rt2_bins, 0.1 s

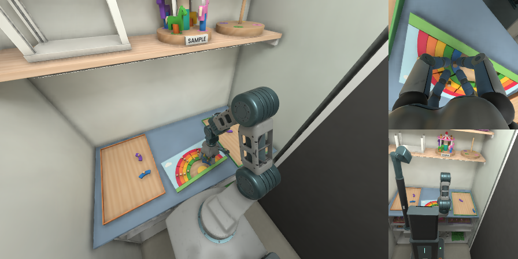R 362 -147 59, 0 0 -100, 14 99 0, 24, tips 0 -22 158, 22 0 157, 0 22 157, -22 0 157. Base. Camera 12 128 788, 62 -30 -73, -44 -90 0

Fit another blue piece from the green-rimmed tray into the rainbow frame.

0 127 118 131 128 128 124 216 128 128 128 128 128 128 128 128 128 128 128 128 128 128 128
